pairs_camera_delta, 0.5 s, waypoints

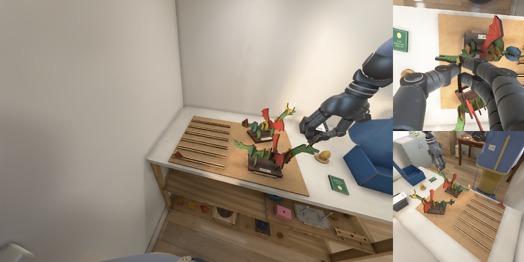R 458 24 506, -10 75 66, -95 -26 16, 0, tips 0 -10 176, 15 12 178, -15 12 177. Base. Camera 580, -1 -77 -64

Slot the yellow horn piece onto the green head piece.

position x=+1 y=+9 z=+7 rotation rx=+0.4 ry=-1.2 rz=+2.9 thumb thumb_x=+0 thumb_y=+27 thumb_z=-16 index index_x=+0 index_y=-22 index_z=-11 middle middle_x=+0 middle_y=-21 middle_z=-10 | base forward=+0 left=+0 turn_left=+0.0
